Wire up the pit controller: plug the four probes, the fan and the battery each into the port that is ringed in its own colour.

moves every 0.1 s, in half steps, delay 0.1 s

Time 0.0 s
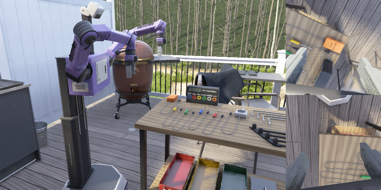C517 R479567581500600500517500598094e431500513 L532545673500600500518500598094e463510716

hold
B500500498
B500500493
B501500486
B501500478
L500500496 B502500471
R500500498 B502500464
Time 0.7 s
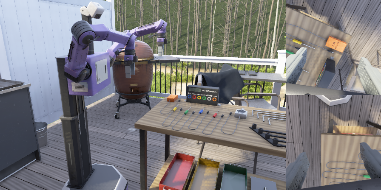C517 R478567578500600500521500598094e428500512 L534545669500600500521500598094e466510714

R498500498 B503500457
L500500498 B503500451
B503500445
B504500439
B504500433
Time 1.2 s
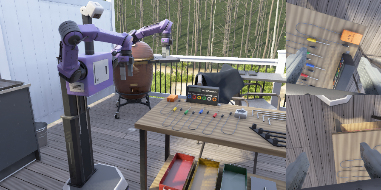C517 R473567566500600500535500594094e413500508 L542545647500600500535500594094e482510702

L500498498 B504500428
R500500498 L500500496 B504500424
B505500420
B505500416
R498500498 B505500413
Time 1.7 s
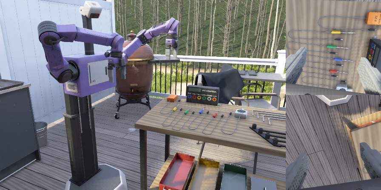C517 R460567548500600500557500582094e388500506 L547545609500600500557500582094e502510678

B505500410
B506500409
L498498500 B506500407
B506500406
B506500405
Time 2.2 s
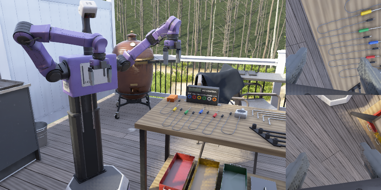C517 R439567531500600500579500561094e358500513 L540545563500600500579500561094e519510642

B506500406
B506500408
B505500409
B505500411
B505500414
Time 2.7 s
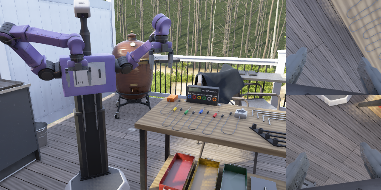C517 R413567521500600500594500533094e330500530 L519545520500600500594500533094e523510601

B505500418
B505500421
B505500425
B505500431
L502500502 B504500436
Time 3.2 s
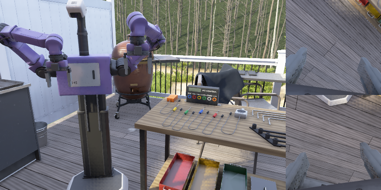C517 R388567519500600500600500506094e311500551 L490545489500600500600500506094e517510566

B504500442
B503500448
R502500500 B503500455
B502500462
B502500469
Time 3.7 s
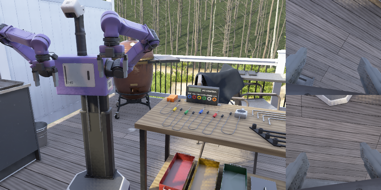C517 R371567522500600500599500486094e302500568 L465545473500600500599500486094e507510544

R502500500 L502500500 B502500476
B502500483
R504498500 L504500500 B501500490
L504500500
R502498500
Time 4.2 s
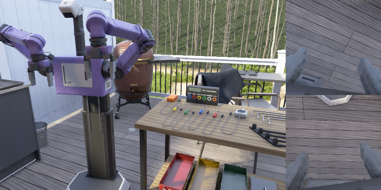C517 R365567524500600500598500478094e299500575 L455545468500600500598500478094e501510535

hold
hold
hold
hold
B503500503
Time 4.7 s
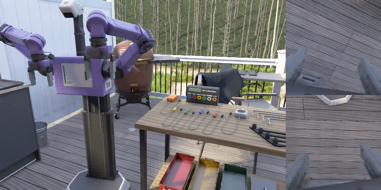C517 R365566524500600500598500478094e299500575 L455545468500600500598500478094e501510535

B507500508
B514500516
B520500524
B527501531
L502502496 B533501538
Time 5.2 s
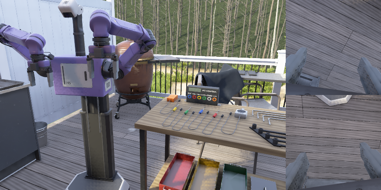C517 R367566519500600500598500482094e300500567 L460545466500600500598500482094e503510534

R502500496 B539501544
B545502550
L502502498 B550502558
B554503564
B558504569
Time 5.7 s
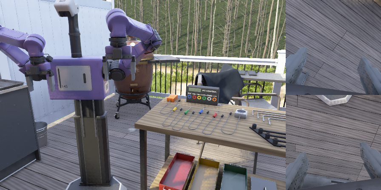C517 R379566494500600500600500498094e305500531 L478545457500600500600500498094e511510532

B563504575
R504500500 L504500500 B567505578
B570505581
B572506586
B575506587
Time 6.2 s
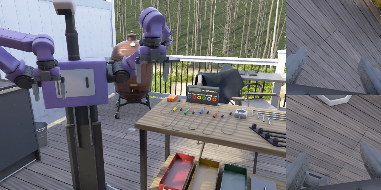C517 R406566460500600500597500524094e324500476 L511545450500600500597500524094e523510531

L504500502 B576507590
B578507590
B578507591
B579507590
B578507591
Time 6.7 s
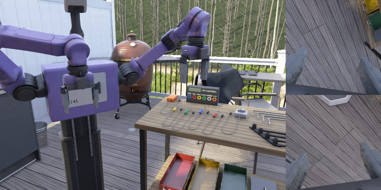C517 R448566430500600500585500553094e365500421 L552545453500600500585500553094e538510533

B577507590
B575507588
B573507586
B571506582
B568506578
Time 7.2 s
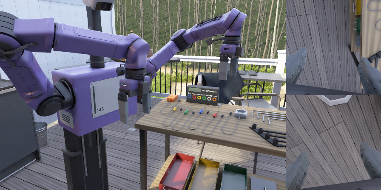C517 R498567414500600500564500577094e422500380 L589545468500600500564500576094e551510541

B565505573
B561505569
L498500502 B556504563
B551504558
B546503550
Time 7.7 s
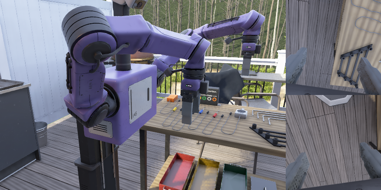C517 R542567414500600500542500591094e477500361 L616545490500600500542500591094e560510550

L496498500 B541503544
B536502536
B530502530
R496498500 L498498500 B524501521
B517501514
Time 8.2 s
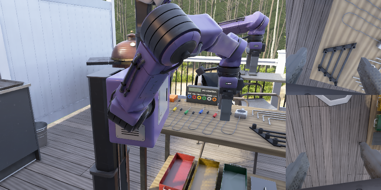C517 R569567420500600500526500596094e514500356 L629545507500600500527500596094e564510556

R494498497 L496498498 B510501508
B504501503
hold
hold
hold
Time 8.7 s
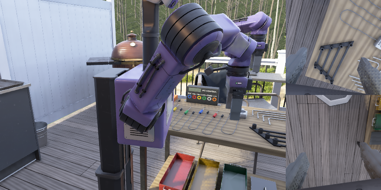C517 R574566420500600500524500597094e521500356 L633545509500600500524500597094e566510557

hold
hold
hold
R498500500 L498498500
hold
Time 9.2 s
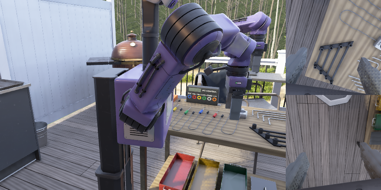C517 R574566421500600500524500597094e522500356 L632545509500600500524500597094e566510557

hold
hold
hold
L490514517500492498500 B500500500
L478530536503482494500
L461554566503470492500
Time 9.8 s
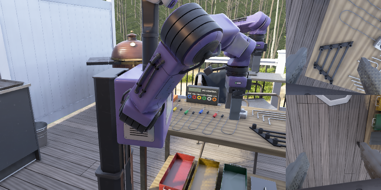C517 R574567421500600500523500597094e522500356 L632546510500600500523500597094e565510557

L449570587503462488500e451582599
L441580600503456488500e452620610
L439586602503454486500e455652604
L441586602503452486500e451666587
L441586600505452486500e448674569
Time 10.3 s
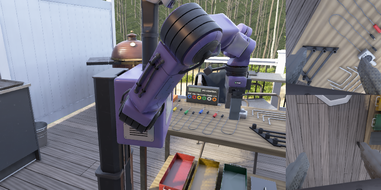C517 R574566421500600500523500597094e522500356 L622559526508600503497497600094e556527576

L439586602505452488500e438672550
L439586604505452488500e422658532
L438586608505452486500e401636520
L438586610505450486500e384612510
L436586610507450489500e375592501
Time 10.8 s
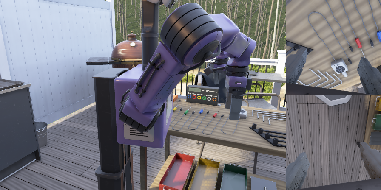C517 R574566421500600500523500597094e522500356 L610577547515598509465497594094e542562587

L436586610507450489500e368576490
L436584608507452489500e367568480
L439580604505454488500e375568467
L446568589505462490500e399558463
L459552566503470492500e425540468
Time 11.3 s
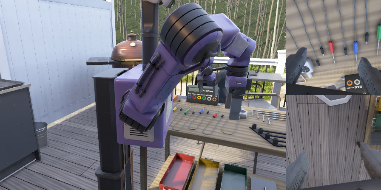C517 R574567421500600500523500597094e522500356 L598594569520596519435499576094e516579584

L476532540502482496500e456520481
L488516519
hold
hold
hold
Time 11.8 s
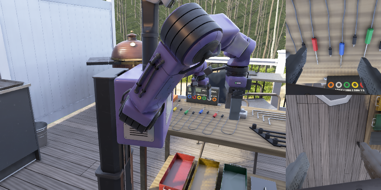C517 R574566421500600500523500597094e522500356 L592601577520595522425500567094e506585580

L493514507500494500489
L486534519498490502465e481510488
L476562534494482503500e462510482
L467582547491476505477e452506479
L462592554491472507500e445490484
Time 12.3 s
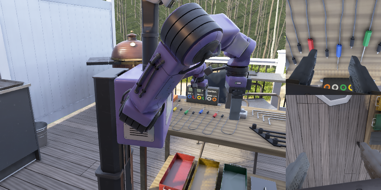C517 R574567421500600500523500597094e522500356 L590605580518596522422500563059e504586578

L460594554491472507491e449474491
L467578547493476505500e460464498
L474558534496482504500e472464503
L486532521498490502500e484476502
Le492486503
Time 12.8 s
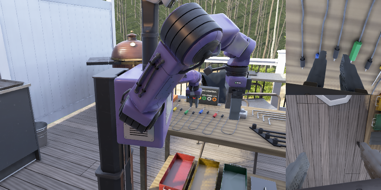C517 R574566421500600500523500597094e522500356 L583623590510598519412500548027e495581576

hold
hold
hold
hold
L503516508e502492504
L508532519500502500494e505484509
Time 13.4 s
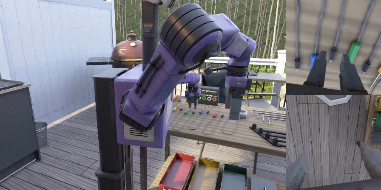C517 R574566421500600500523500597094e522500356 L583625591510598519412500547027e494580577

L513550528500504500500e509484511
L513558532498506500500e513478513
L510556523
L506544515500502500500
L504526504
